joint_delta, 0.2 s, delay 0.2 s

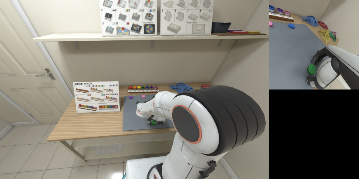R joints -11 2 143 -71 53 113, 440 -58 29, 1 0 -100, 32 -95 0, 60, tips 21 24 176, 34 104 178, 9 107 178, -14 57 94, -30 56 84. Torso joints 458. Base. Camera 26 149 736, 77 -7 -63, -9 -100 0

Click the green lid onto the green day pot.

R497519494496508524472t500515500i500487500m500487500r500500500l500500500
